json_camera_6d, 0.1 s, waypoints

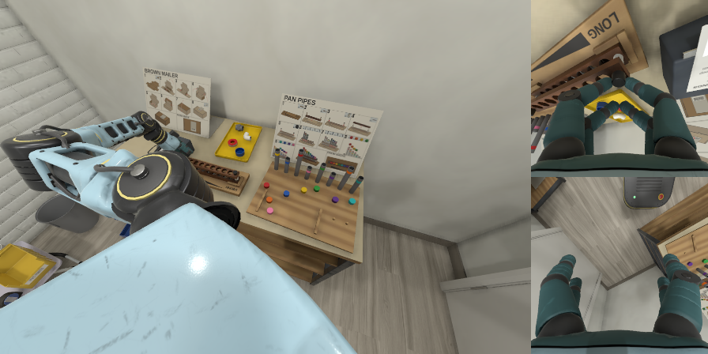R 409 230 153, 0 61 80, -61 -63 48, 112, tips 19 -66 131, 19 66 131, -19 66 131, -19 -66 131. L -348 -103 786, 32 33 89, -66 -60 46, 13, tips 19 13 131, 19 -16 131, -19 -8 129, -19 8 129. Base. Head 52 53. Camera 667, 0 -61 -80
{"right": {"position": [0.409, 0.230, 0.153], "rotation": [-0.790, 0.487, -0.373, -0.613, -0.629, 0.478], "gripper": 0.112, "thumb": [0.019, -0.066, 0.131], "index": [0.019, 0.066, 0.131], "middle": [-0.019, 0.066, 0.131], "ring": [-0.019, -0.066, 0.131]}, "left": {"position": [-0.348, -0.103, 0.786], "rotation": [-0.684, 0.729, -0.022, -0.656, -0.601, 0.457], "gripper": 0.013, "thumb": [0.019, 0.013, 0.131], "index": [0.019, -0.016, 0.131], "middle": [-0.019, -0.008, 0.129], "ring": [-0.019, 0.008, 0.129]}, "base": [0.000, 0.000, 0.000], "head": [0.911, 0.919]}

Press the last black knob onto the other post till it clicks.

{"right": {"position": [0.409, 0.229, 0.153], "rotation": [-0.790, 0.487, -0.372, -0.613, -0.629, 0.477], "gripper": 0.112, "thumb": [0.019, -0.066, 0.131], "index": [0.019, 0.066, 0.131], "middle": [-0.019, 0.066, 0.131], "ring": [-0.019, -0.066, 0.131]}, "left": {"position": [-0.348, -0.103, 0.786], "rotation": [-0.684, 0.729, -0.022, -0.656, -0.601, 0.457], "gripper": 0.027, "thumb": [0.019, 0.022, 0.130], "index": [0.019, -0.024, 0.130], "middle": [-0.019, -0.017, 0.130], "ring": [-0.019, 0.017, 0.130]}, "base": [0.000, 0.000, -0.001], "head": [0.910, 0.920]}
